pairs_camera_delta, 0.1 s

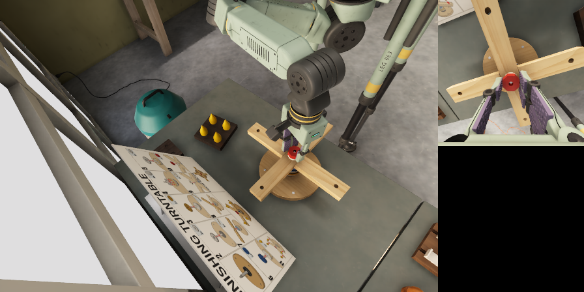R 196 10 597, 14 53 84, -42 -74 53, 31. Base. Camera 661, -14 -53 -84

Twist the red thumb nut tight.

position x=-1 y=+1 z=+0 rotation rx=+3.5 ry=+14.2 rz=+23.2 grip=-10 | base forward=+0 left=+0 turn_left=+0.0
